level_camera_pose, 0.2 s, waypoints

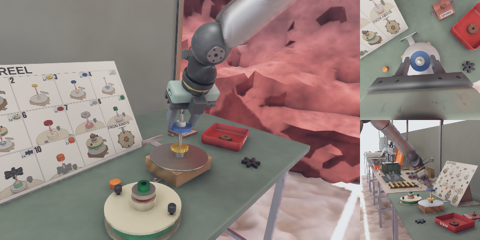R 14 198 558, -20 87 45, 91 0 41, 54. Camera 333, 2 32 95, 100 -6 0
R504550389480587545591500541054

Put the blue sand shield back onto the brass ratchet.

R504557389480587545591500541044
